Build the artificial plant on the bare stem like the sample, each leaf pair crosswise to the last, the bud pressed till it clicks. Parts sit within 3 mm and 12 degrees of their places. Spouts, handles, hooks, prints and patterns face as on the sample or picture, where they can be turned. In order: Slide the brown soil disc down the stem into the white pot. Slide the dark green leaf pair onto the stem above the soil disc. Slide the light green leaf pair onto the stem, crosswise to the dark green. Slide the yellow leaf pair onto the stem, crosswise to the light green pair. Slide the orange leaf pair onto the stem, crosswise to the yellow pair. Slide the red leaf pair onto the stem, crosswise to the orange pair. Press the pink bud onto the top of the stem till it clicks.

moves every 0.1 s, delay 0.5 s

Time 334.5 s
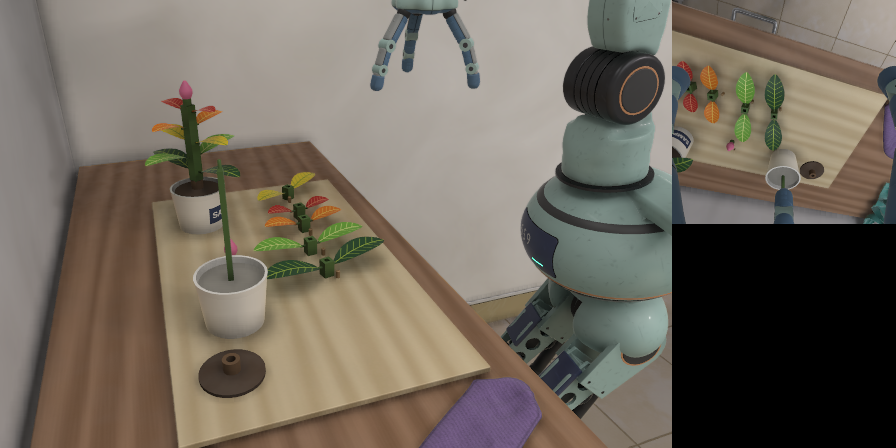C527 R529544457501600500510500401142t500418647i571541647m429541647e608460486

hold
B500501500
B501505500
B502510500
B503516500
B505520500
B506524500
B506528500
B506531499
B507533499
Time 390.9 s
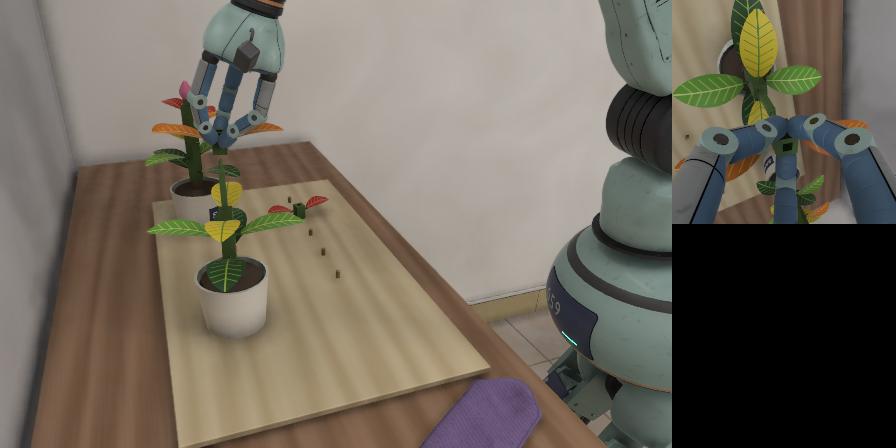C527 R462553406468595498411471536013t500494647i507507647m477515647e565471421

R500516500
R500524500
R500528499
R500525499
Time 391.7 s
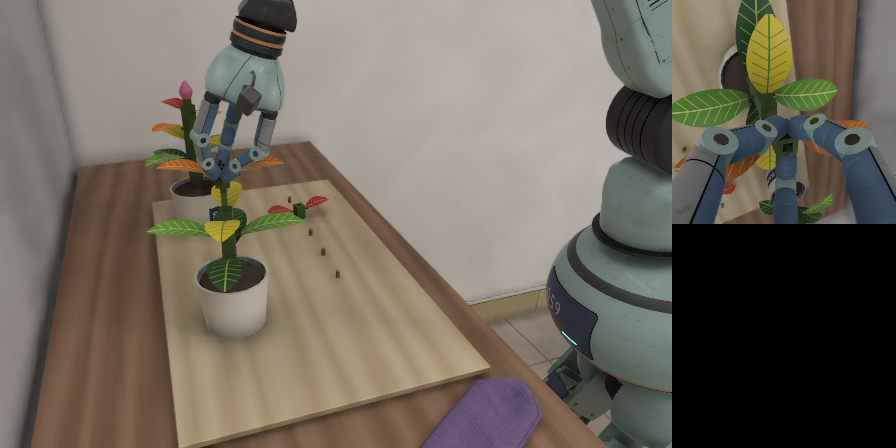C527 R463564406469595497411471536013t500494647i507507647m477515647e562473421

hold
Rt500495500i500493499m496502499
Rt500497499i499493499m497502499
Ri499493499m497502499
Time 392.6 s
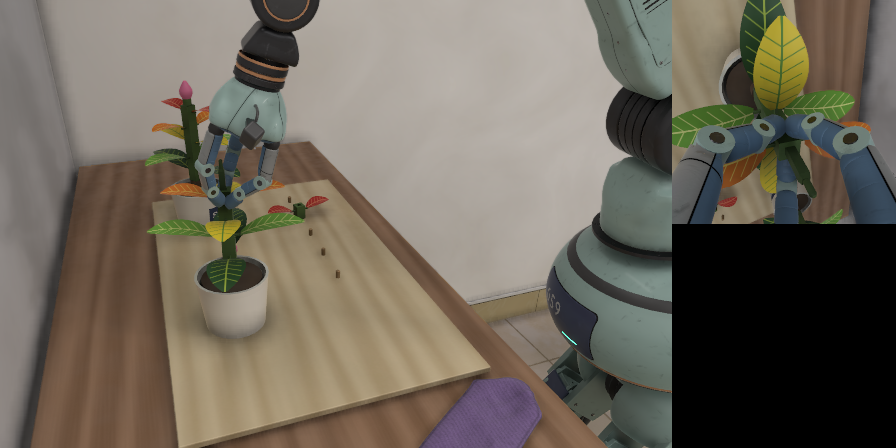C527 R463572405469595498411471536015t500492646i507504647m475518646e560475420

Rm499499500
hold
hold
R505493499
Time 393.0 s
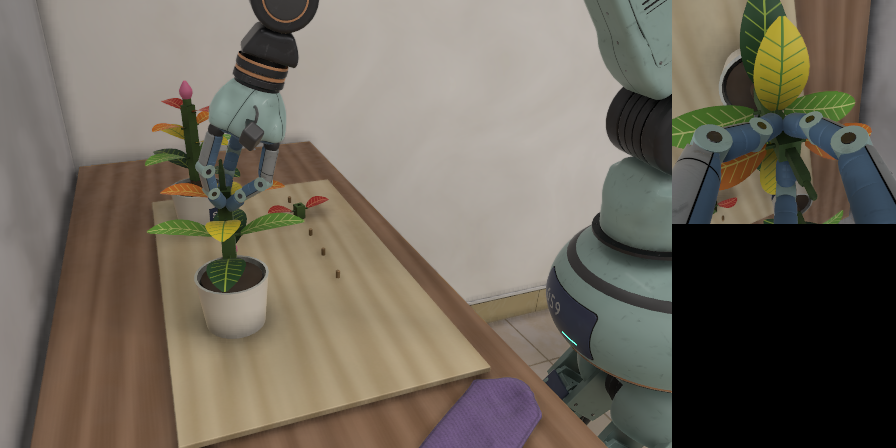C527 R463572405469595497411472536020t500491647i507504647m469520646e560475420

R512486499
R520480506500499500500
R525479517500498500500
R521489533500496500500
R514503546500494500500
R508512552500493500500
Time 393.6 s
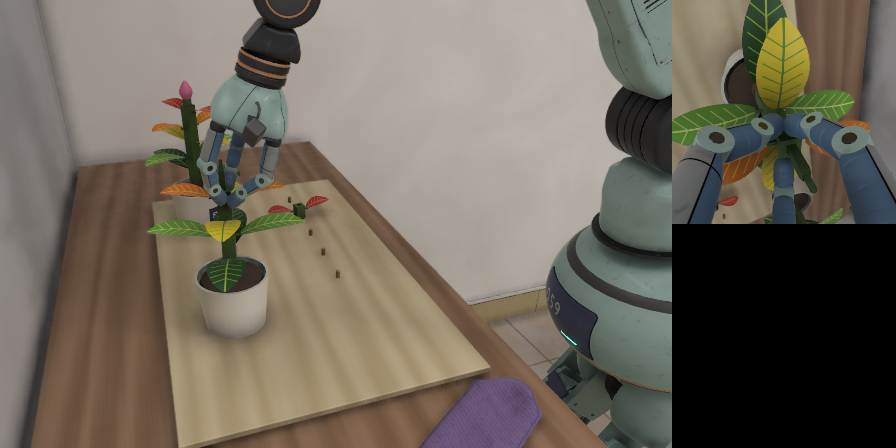C527 R464570405469595497411471536020t500491647i508504647m467519646e561474420

R506515552501493500500
R506517551501494500500
R506519550500494500500
R506521550500494500500
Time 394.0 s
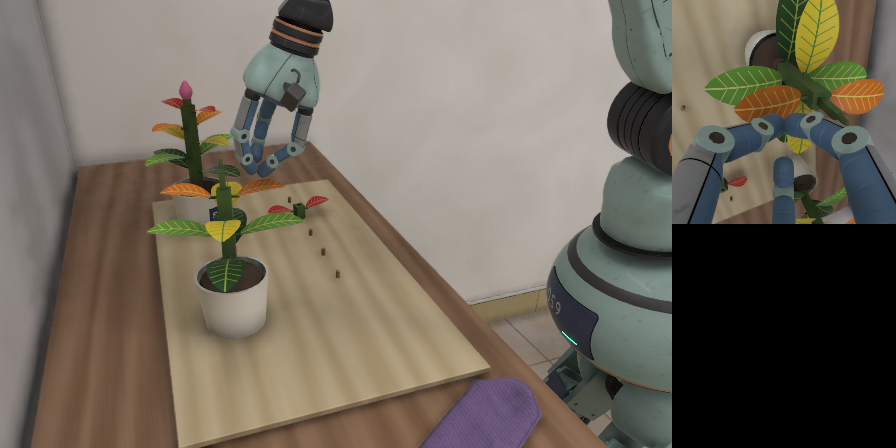C527 R474564418468595495409471530020t500491647i508504647m467519646e572468425

R507523549501494500500
R507524548501494501500
R507525547501494501500
R507526547501495500500
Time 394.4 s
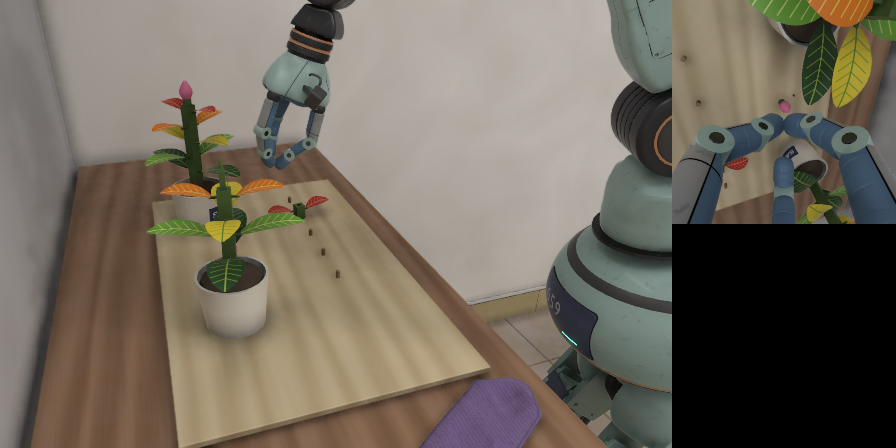C527 R476571438468595492407471522020t500491647i508504647m467519646e571468430

R508527547500495500500
R508527546500495500500
R508527546501495501500
R508525542501496501500
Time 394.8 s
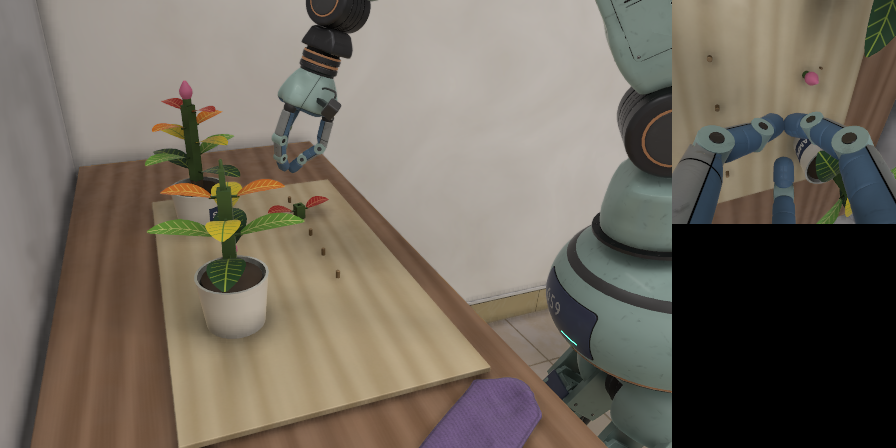C527 R479581459468594489406470514020t500491647i508504647m467519646e566471438

R507522537501496500500
R505517527
R503511518500499500500
R501505509500499500500
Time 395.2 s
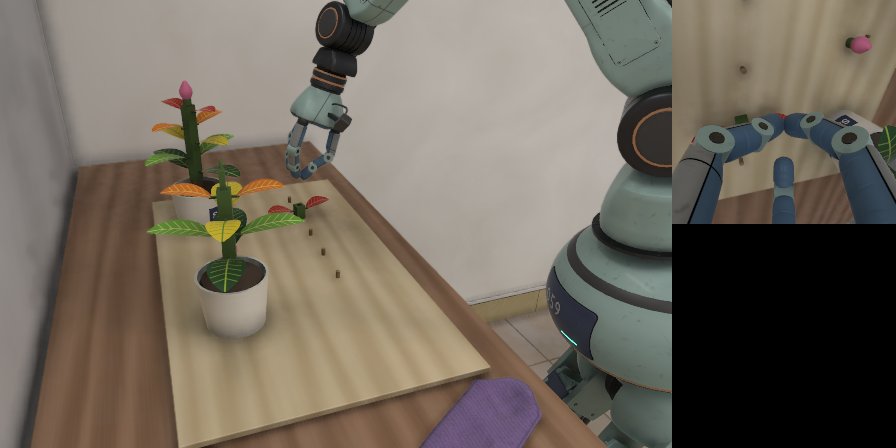C527 R482592479469594486405470507020t500491647i508504647m467519646e559478449

R501502502
hold
hold
R497507495
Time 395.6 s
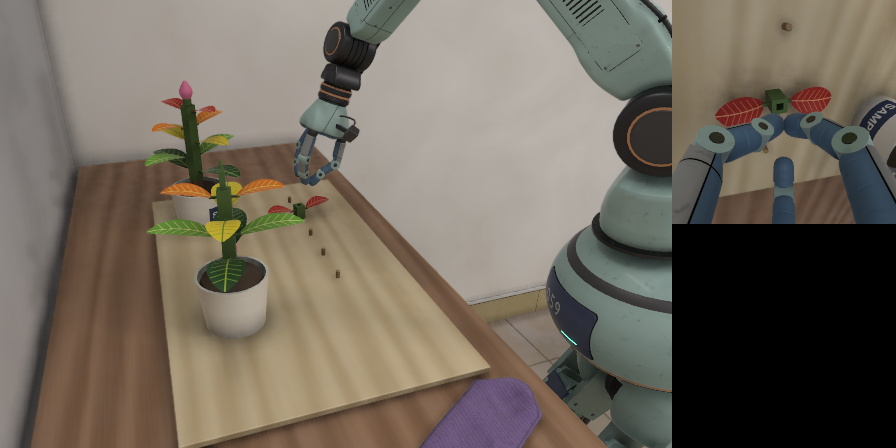C527 R484601494470594485405470502020t500491647i508504647m467519646e554485460

R495516490
R494523488
R494525489
R495522493
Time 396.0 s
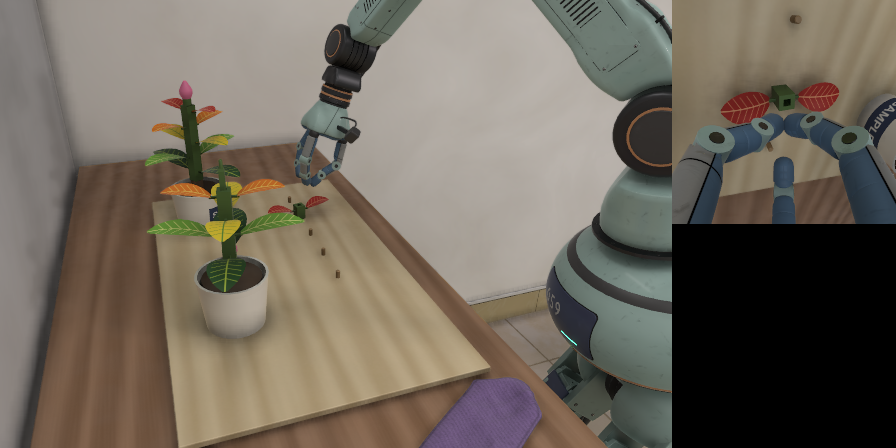C527 R485602495470594485405470501020t500491647i508504647m467519646e554486461

R497516498
R498508500500501501500
hold
R500500500
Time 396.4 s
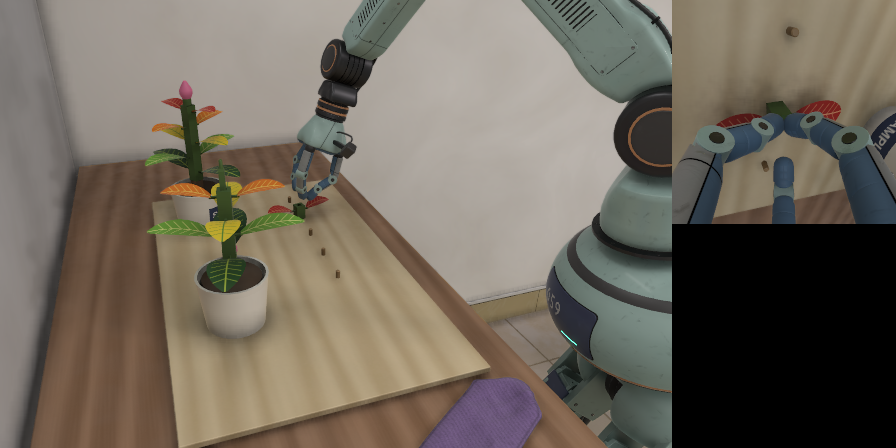C527 R482611491470594485405470501020t500491647i508504647m467519646e549490462

hold
Rm504498501
Rm503498501
Rm503498501
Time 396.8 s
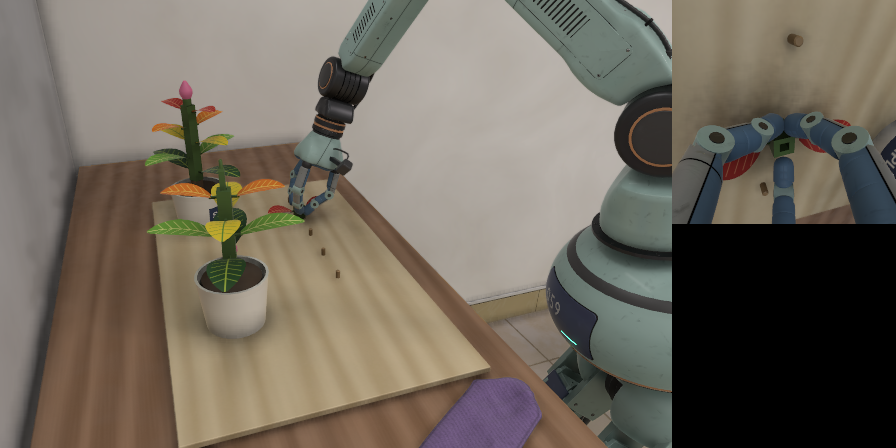C527 R481615490469594485405469502020t500491647i508504647m467519646e547492462

Rm504498500
Rm505498500
Rm505497500
Rm505497500
Rm505497499
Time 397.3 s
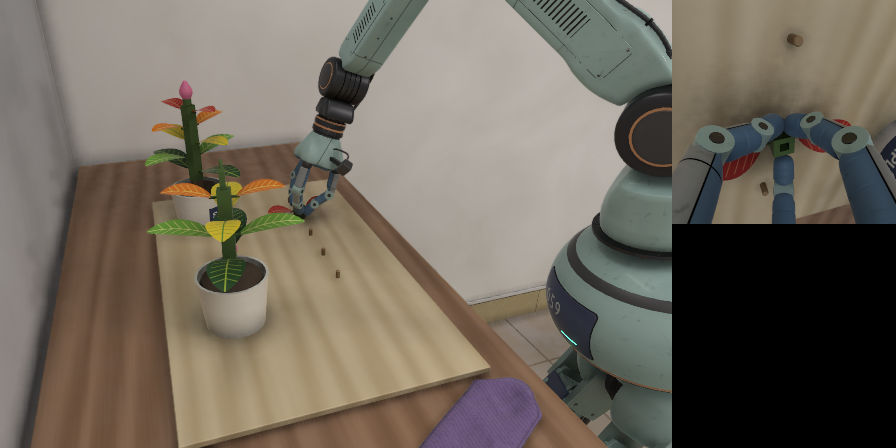C527 R481615490469594485405469502018t500491647i508504647m470517647e547493462

Rm506497499
Rm507496498
Rm507496498
Rm507496497
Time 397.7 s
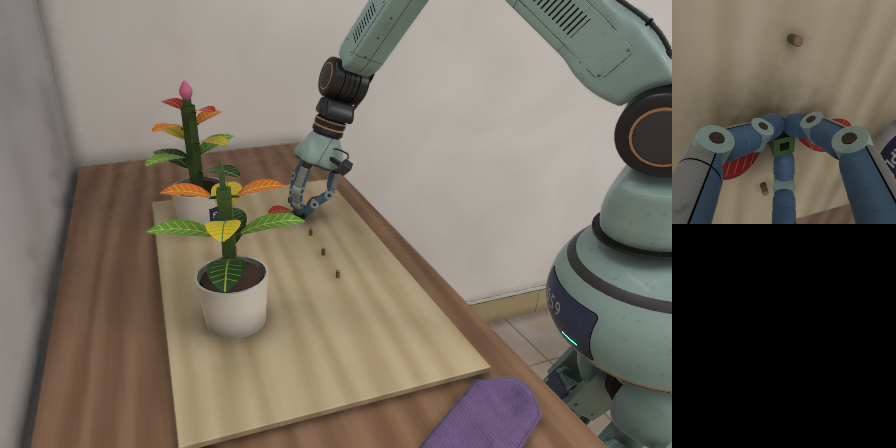C527 R481615490469594485405469502015t500491647i508504647m474515647e547492462

Rt500501499i498500499m507495497
R501499499t500502498
R501491499i496501499
R500480499500499500500t500503498m505494498
